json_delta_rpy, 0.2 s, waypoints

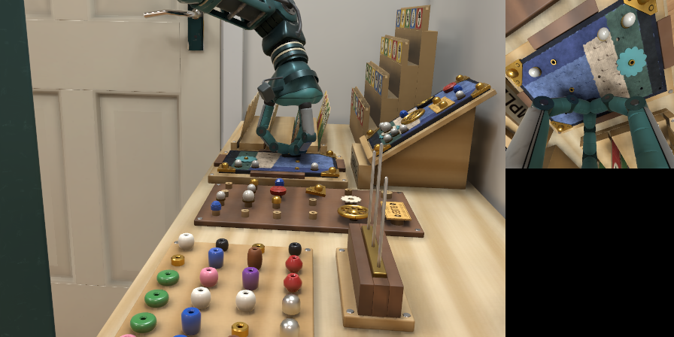R 354 19 16, 0 0 -100, -3 100 0, 0, tips 0 -7 136, 7 4 136, -8 4 136. Base. Camera -111 -777 248, 42 86 -27, 90 -44 2

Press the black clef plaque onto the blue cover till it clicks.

{"arm": {"position": {"x": -2.1, "y": -0.5, "z": -14.0}, "rotation": {"roll": 0.0, "pitch": 0.4, "yaw": -0.1}, "grip": 0.11, "thumb": {"thumb_x": 0.0, "thumb_y": 19.8, "thumb_z": -16.9}, "index": {"index_x": -26.7, "index_y": -15.6, "index_z": -29.0}, "middle": {"middle_x": 26.9, "middle_y": -15.2, "middle_z": -28.9}}}
